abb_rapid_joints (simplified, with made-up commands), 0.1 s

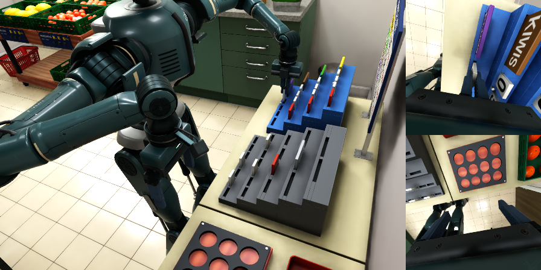R joints 137 89 -123 132 -80 100 -136, 299 -348 283, 0 0 -100, 0 -100 0, 110. L joints 58 83 -82 114 -104 69 -57, 344 394 84, 0 -1 -100, 100 0 0, 7. Torso joints 474. Base. Camera 589 -691 756, -41 66 -63, 89 45 -10
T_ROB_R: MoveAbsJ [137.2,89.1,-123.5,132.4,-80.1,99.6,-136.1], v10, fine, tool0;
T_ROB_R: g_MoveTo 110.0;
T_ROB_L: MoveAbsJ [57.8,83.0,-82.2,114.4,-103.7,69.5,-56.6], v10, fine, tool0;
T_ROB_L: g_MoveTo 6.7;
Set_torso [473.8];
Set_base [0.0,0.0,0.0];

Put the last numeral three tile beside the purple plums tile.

T_ROB_L: MoveAbsJ [56.7,82.1,-82.8,113.2,-104.6,68.0,-56.7], v60, fine, tool0;
T_ROB_L: g_MoveTo 0.0;
